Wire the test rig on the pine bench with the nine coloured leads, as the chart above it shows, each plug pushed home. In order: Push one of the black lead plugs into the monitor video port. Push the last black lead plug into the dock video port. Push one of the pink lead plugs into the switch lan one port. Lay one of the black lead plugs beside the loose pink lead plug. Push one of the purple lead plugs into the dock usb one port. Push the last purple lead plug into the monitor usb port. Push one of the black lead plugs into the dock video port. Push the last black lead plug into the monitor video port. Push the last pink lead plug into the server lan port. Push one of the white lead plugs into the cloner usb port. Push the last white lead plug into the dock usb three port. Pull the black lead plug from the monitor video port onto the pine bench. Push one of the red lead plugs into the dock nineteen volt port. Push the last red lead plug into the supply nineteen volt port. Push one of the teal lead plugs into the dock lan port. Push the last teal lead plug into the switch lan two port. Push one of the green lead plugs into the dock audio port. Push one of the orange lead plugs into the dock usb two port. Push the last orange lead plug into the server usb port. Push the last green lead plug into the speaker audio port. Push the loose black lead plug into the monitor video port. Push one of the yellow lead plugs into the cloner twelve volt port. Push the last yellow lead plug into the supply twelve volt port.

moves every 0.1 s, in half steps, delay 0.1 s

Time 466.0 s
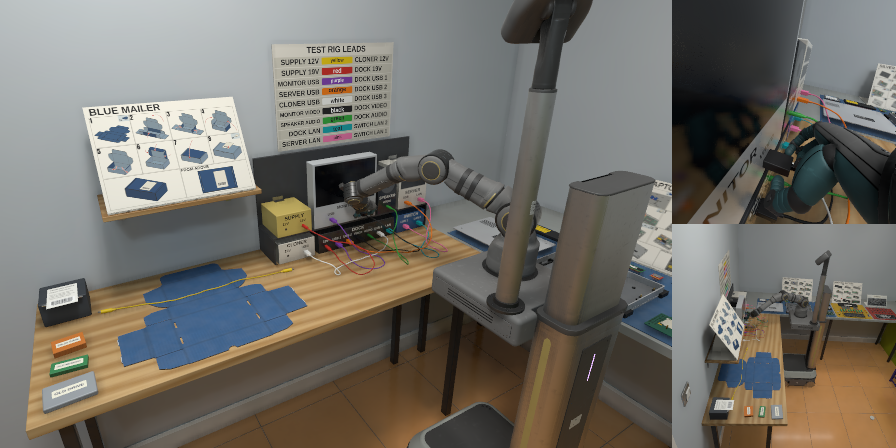C523 R525659633475582552590500544018t512519590i514561591m506537557e573589556

R504482497m500499504e500488490
R507466493m500499504
R511446480m500500502
R518436466
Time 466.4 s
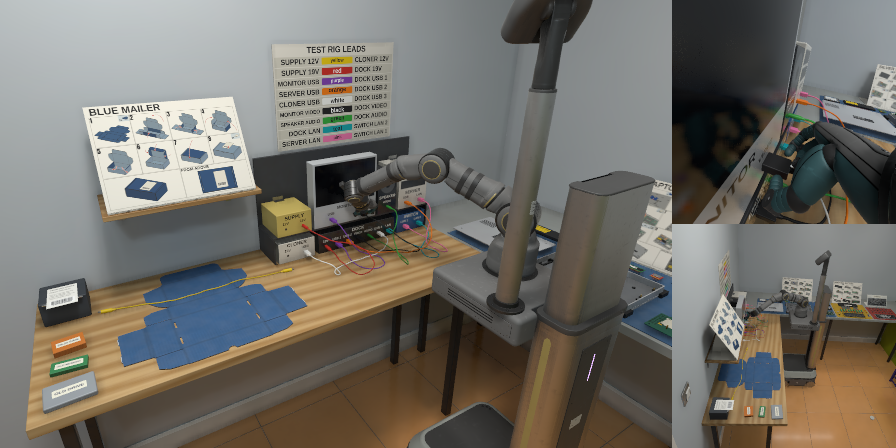C523 R526656632475582552590500544018t513518590i514560591m506536562e574586554

R534436441
R548446418
R558458406
R557468409
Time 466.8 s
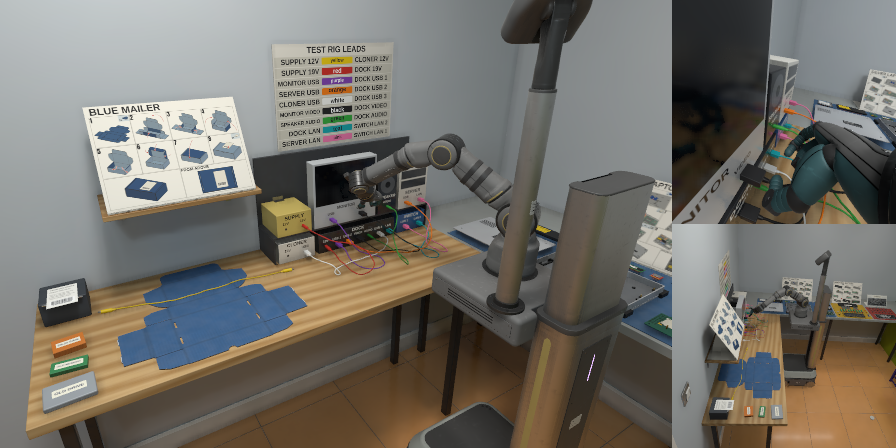C523 R531645622474581552590500544018t513518590i514560591m506537563e581571546

R544476429
R530484452
R516492475
hold
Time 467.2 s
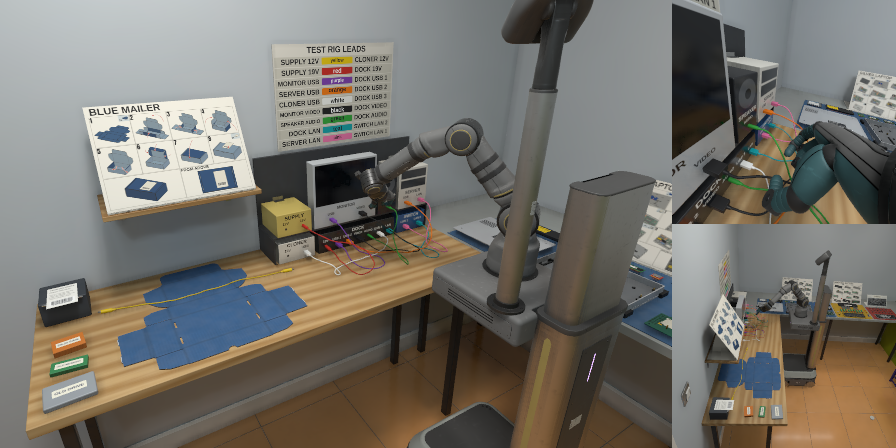C523 R539641609474581552590500544018t513518590i514560591m506537563e587563541

hold
hold
hold
B500503500
B500509500
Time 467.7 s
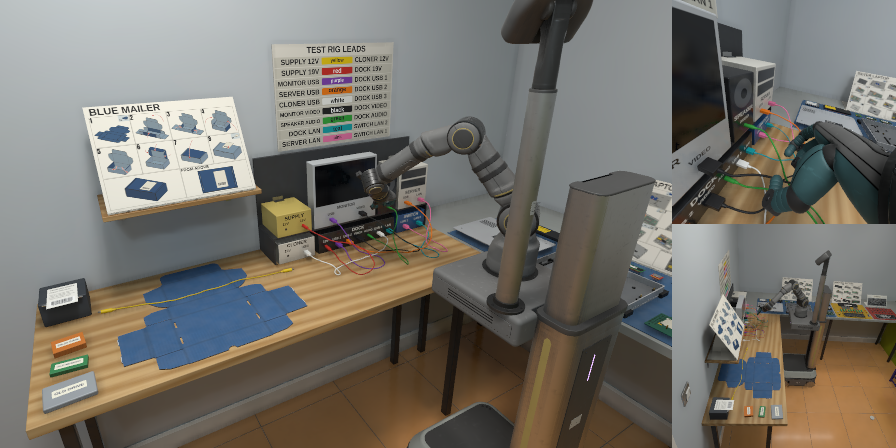C523 R539641609475582552590500544018t513518590i514560591m506537563e587563540

B500516500
B500523500
B500530500
B500536500
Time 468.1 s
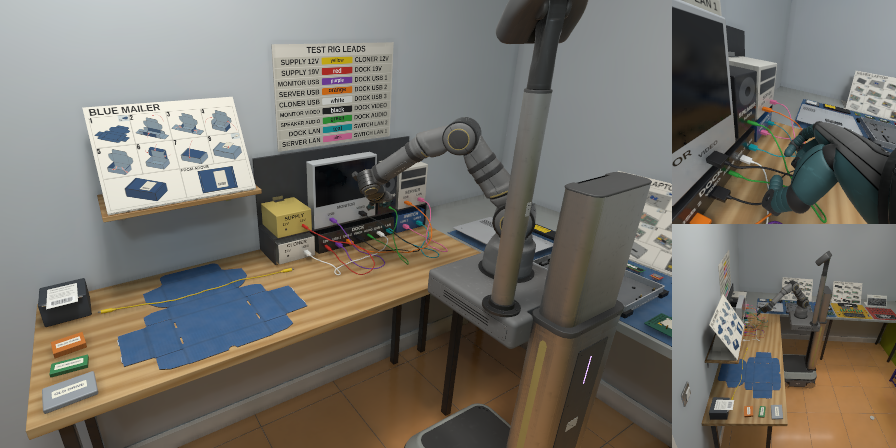C523 R533641605475582552590500544018t513518590i514560591m506537563e580563536

B500542501
B499548501
B499554501
B500559500
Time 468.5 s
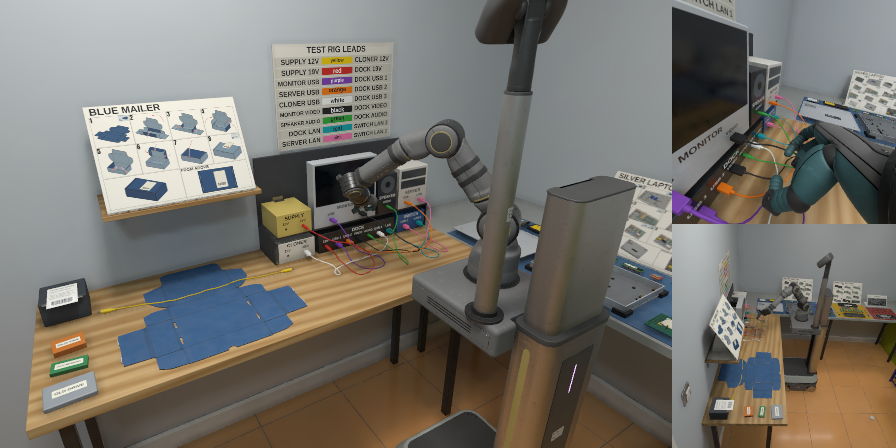C523 R518641596475582552590500544018t513518590i514560591m506537563e564563527

B500563500
B500567500
B499571501
B500574501
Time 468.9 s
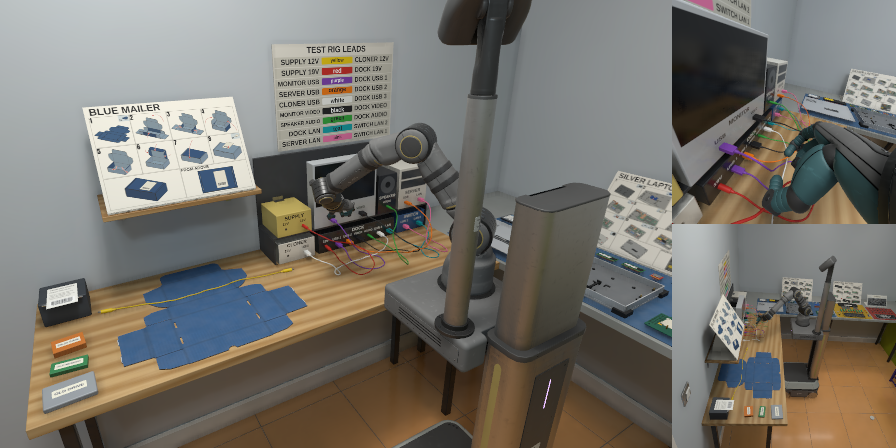C523 R496641583475582552590500544018t513518590i514560591m506537563e541563513

B500576501
B500578500
B499579500
B499580501
